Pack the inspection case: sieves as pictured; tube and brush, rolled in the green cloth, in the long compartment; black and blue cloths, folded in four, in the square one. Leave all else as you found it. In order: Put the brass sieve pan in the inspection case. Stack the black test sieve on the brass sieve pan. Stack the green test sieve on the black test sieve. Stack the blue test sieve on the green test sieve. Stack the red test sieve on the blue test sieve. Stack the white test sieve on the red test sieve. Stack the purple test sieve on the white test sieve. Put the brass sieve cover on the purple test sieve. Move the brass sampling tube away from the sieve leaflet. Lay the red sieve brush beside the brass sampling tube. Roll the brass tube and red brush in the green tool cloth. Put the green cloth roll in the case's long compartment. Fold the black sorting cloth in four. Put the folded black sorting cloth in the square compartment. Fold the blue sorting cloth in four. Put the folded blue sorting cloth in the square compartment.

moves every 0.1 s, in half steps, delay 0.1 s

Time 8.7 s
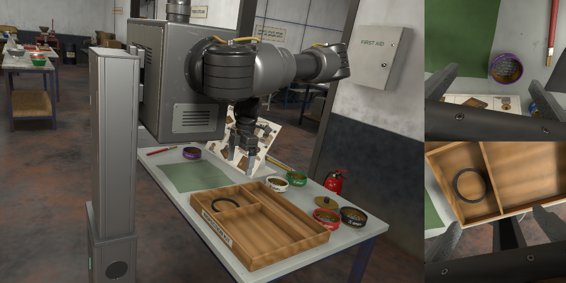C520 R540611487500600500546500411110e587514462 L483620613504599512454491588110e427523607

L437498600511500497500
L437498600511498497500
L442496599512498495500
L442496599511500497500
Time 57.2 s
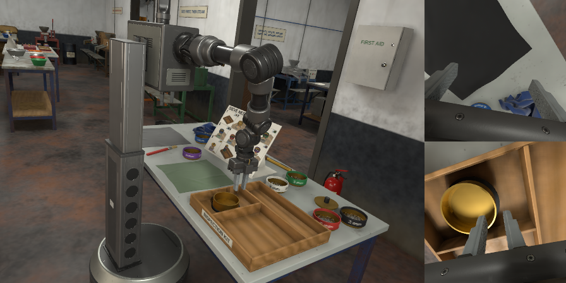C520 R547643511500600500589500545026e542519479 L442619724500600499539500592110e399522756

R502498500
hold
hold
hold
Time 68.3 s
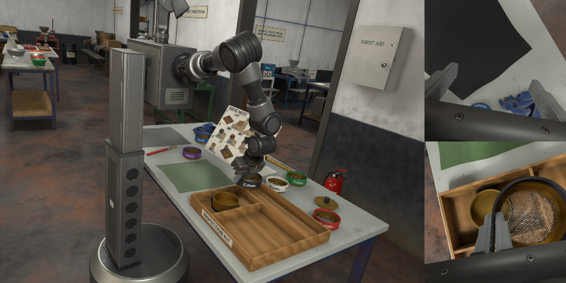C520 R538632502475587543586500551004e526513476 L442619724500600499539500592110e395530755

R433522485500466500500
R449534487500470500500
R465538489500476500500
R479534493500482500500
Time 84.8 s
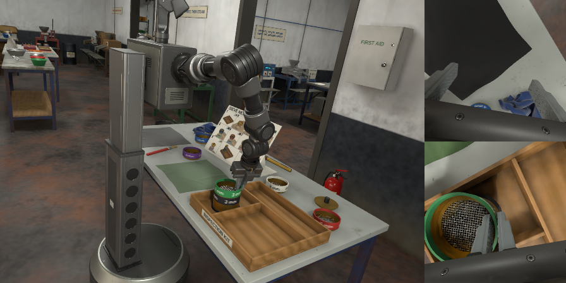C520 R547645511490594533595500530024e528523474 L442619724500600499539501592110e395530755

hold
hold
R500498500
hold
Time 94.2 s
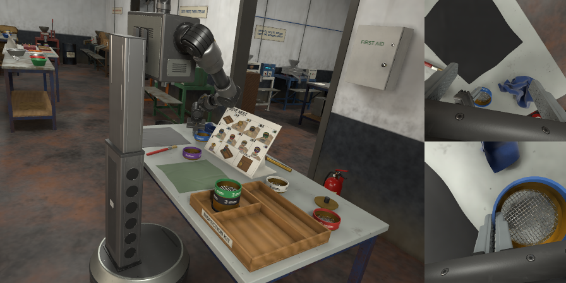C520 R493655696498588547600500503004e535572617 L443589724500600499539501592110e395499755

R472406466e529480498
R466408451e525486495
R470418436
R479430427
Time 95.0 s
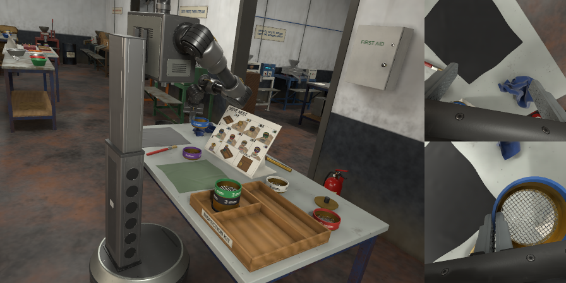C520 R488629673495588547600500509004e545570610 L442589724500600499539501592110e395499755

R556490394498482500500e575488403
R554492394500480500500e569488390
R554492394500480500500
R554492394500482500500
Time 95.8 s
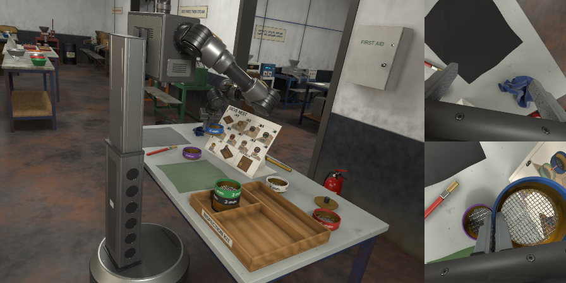C520 R511625631483588544594501535004e570563558 L443589724500600499539501592110e395499755

R556494398500484500500
R558494399500484500500
R558494397500482500500
R558492399500482500500e487428369
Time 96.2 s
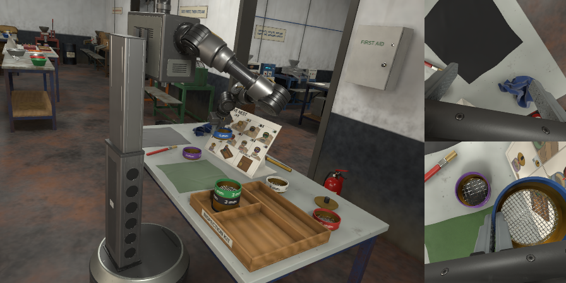C520 R520624613479588542590501544004e571557536 L443589724500600499539501592110e395499755

R554494398500482498500e481424381
R552494400500484498500
R544494397500484500500
R536492394500484500500
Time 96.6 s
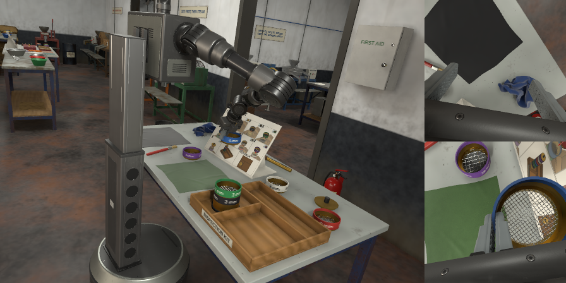C520 R531623593474588539584500554004e567543512 L443589724500600499539501592110e395499755

R526492393500486500500
R519492389500488500500
R509492388500492500500
R501492385500492500500
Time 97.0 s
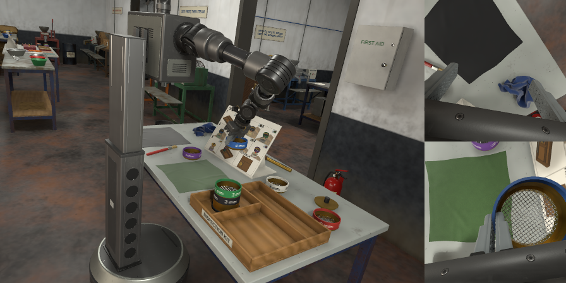C520 R536622572470588537578501562004e559529496 L443589724500600499539501592110e395499755

R491492386500494500500
R487492383500494500500
R483492383500494500500
R485492385500492498500
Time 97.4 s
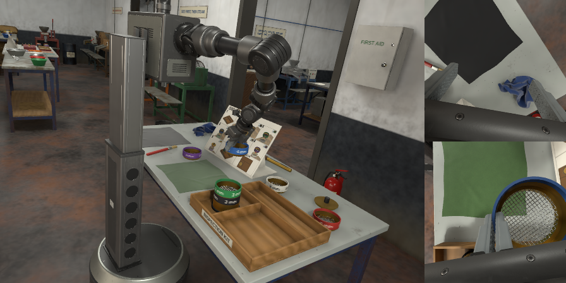C520 R534620550469588535576501565004e549514485 L443589724500600499539500592110e395499755

R485492383500492498500e455440474
R487492385500494500500
R485490383500494500500
R483490381498492500500
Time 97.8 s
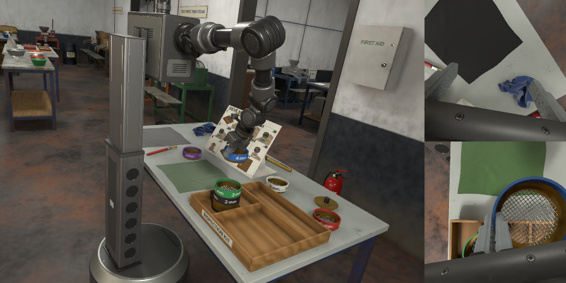C520 R531619527467588534573500569004e541502479 L443589724500600499539501592110e395499755

R485492383498492500500
R486496391500494500500
R485508411500496500500
R484522435500496500500
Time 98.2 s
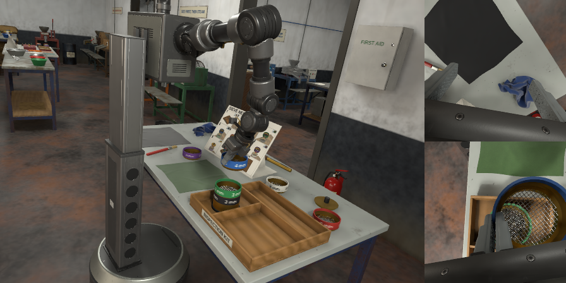C520 R528618503466588532569500572004e536493478 L443589724500600499539500592110e395499755

R486534466
R490536485
R494524497
hold
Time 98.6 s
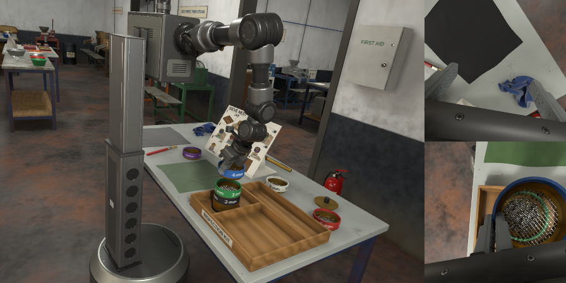C520 R526624498465588532568501573004e538498478 L443589724500600499539500592110e395499755

hold
hold
hold
R502506500
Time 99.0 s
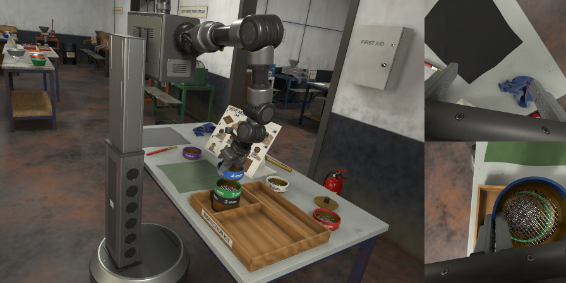C520 R525624498465588532568501573004e539499478 L442589724500600499539500592110e395499755

R502512500
R500520502
R500524500
R500530500
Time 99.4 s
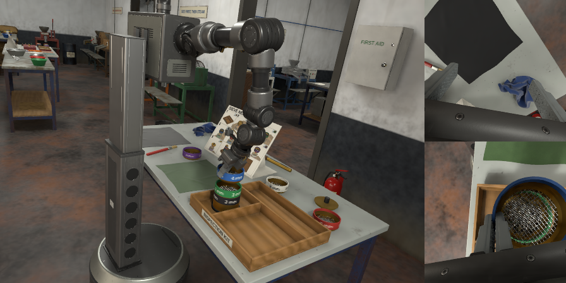C520 R526628498465588532568501573004e540502479 L443589724500600499539500592110e395499755

R500532500
R500528500
R502524502
R500520500
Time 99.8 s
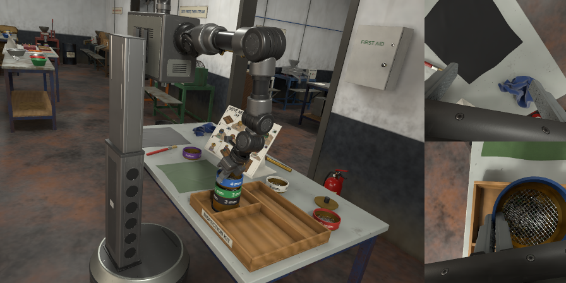C520 R526633498465588532568501573004e543506480 L443589724500600499539500592110e395499755

R500518502
R500512500
R500508500
hold
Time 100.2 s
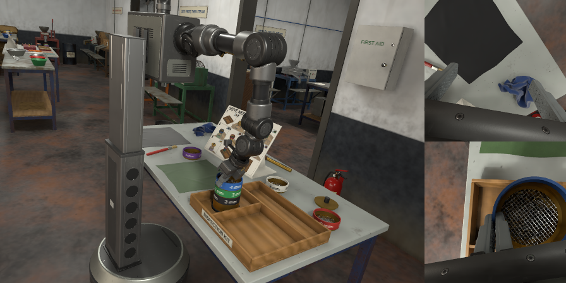C520 R526636499465588532568501573004e544510481 L443589724500600499539500592110e395499755

hold
R500500500500500500522
hold
hold
hold
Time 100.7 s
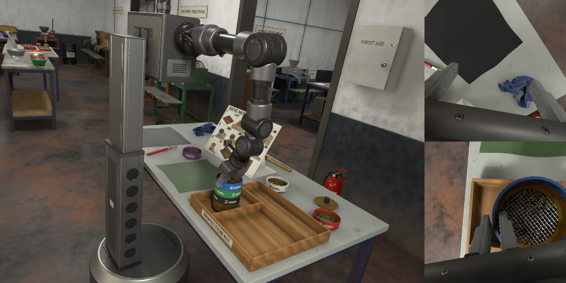C520 R526637498465588532568501573021e544510481 L443589724500600499539500592110e395499755

hold
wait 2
R500478498
R503456494
R509430491
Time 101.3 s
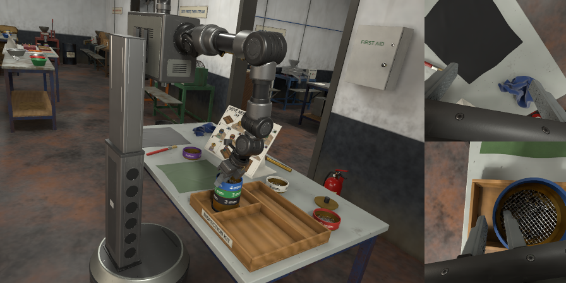C520 R526633498465588532568501573026e543507480 L443589724500600500539500592110e395499755

R517422494500502500500e464434485
R535432497500512500500e465442487
R552456503500524500500e473464490
R572482505498534500500
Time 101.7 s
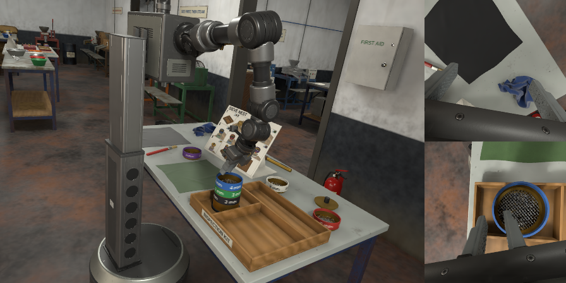C520 R532620497468589534573500568026e536496478 L442589724500600499539500592110e395499755

R582496507498540500500
R588504509498540498500
R588504510498540498500
R588504509496540497500
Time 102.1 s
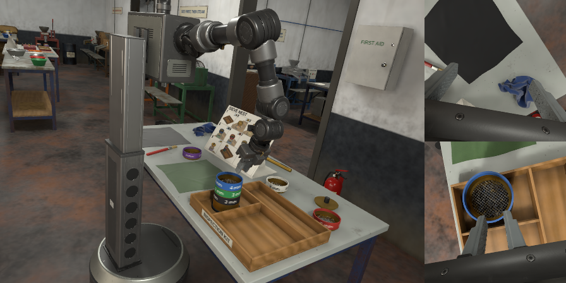C520 R548620499479589539589501546026e536497477 L443589724500600499539500592110e395499755

R586504509498542500500
R586506509498542500500
R586508509498542498500
R582510509496540497500
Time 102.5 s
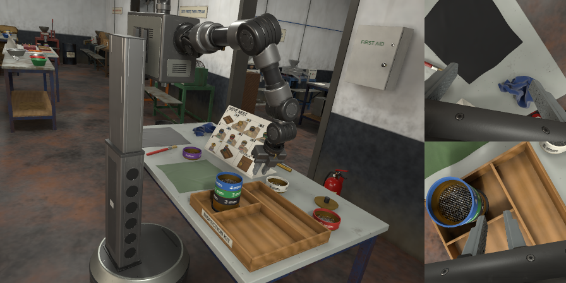C520 R565621501491590542598501519026e538501478 L443589724500600499539500592110e395499755

R578514508496540497500
R578516508496540499500
R571520509498540500500
R567524509498540500500
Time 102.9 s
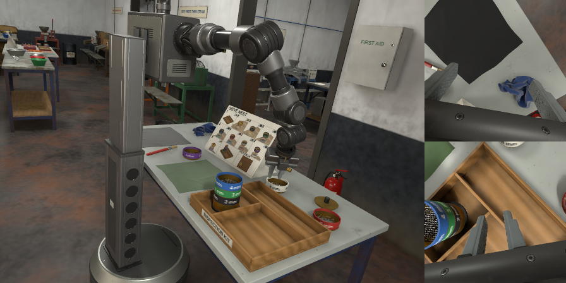C520 R578623502501591542600501496026e540505478 L442589724500600499539500592110e395499755

R567528509498542500500
R565530509498542500500
R565532509498542500500
R563532508498540500500
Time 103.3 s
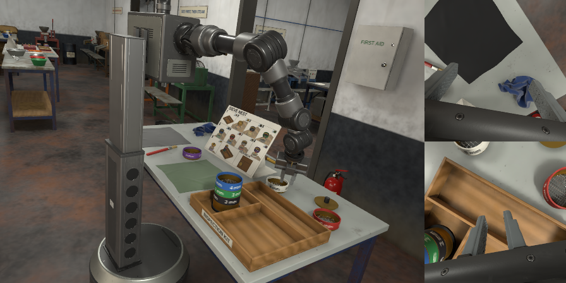C520 R591629504512591539595501468026e545511481 L443589724500600499539500592110e395499755

R563532508498540502500
R564532506498540502500
R561530508498542500500
R561530508496542499500
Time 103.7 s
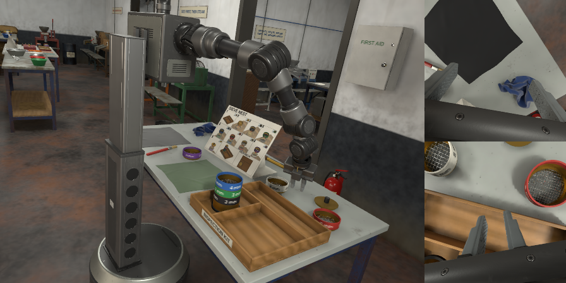C520 R606636505522592533581502441026e552520487 L443589724500600499539500592110e395499755

R561530508496542499500
R564532506498540500500
R560532506498540500500
R554528505498536500500
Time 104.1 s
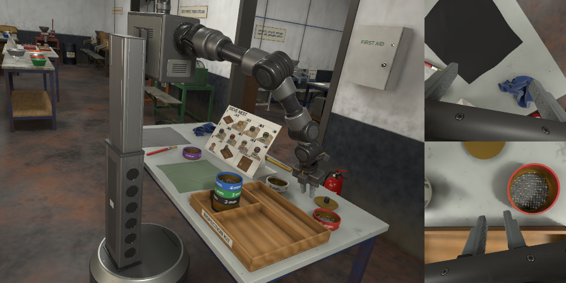C520 R616642506529592525564501423026e556526492 L443589724500600499539500592110e395499755

R546522506498530502500
R536516505498524500500e524522531
R526512503498518500500e517514524
R514506502
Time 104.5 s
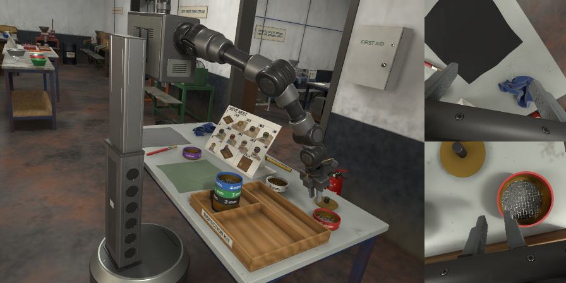C520 R625646507533593518548500412026e560532498 L443589724500600499539500592110e395499755

hold
hold
hold
hold
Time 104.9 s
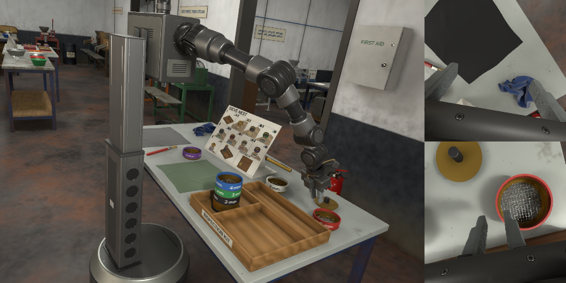C520 R626646508533593517545500411026e561533500 L443589724500600499539500592110e395499755

R504510501
R508524501
R514542504
R515552506
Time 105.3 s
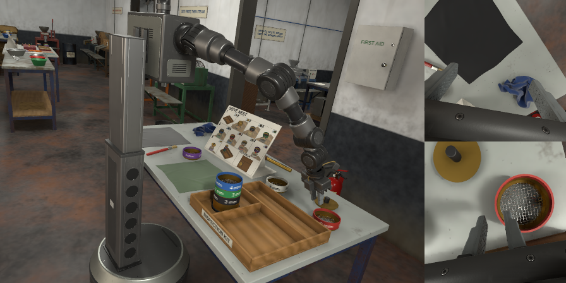C520 R627649508533593517546500411026e562535501 L442589724500600499539500592110e395499755

R513554506
R511548506
R507538505
R506526503
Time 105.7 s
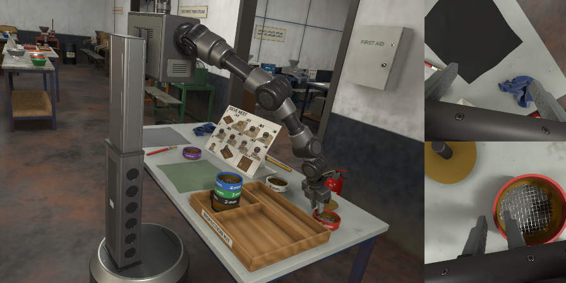C520 R630659509533593517546500411026e563547509 L443589724500600499539500592110e395499755

R502514500
hold
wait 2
R500500500500500500474
hold
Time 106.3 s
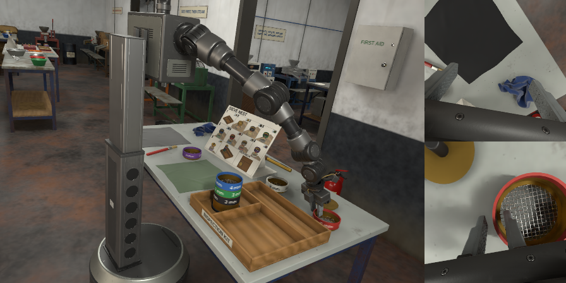C520 R630662509533593517546500411026e563552512 L443589724500600499539500592110e395499755

hold
hold
hold
hold
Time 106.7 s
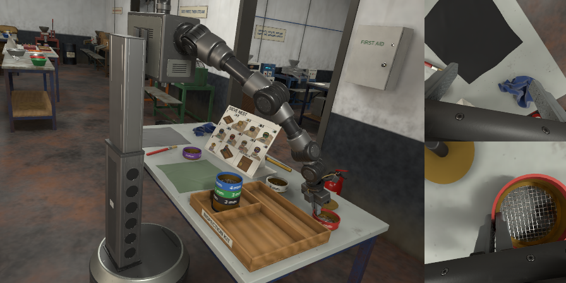C520 R630662509533593517546500411004e563552512 L443589724500600499539500592110e395499755

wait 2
R500480500
R498458500
R499428496
R492410497
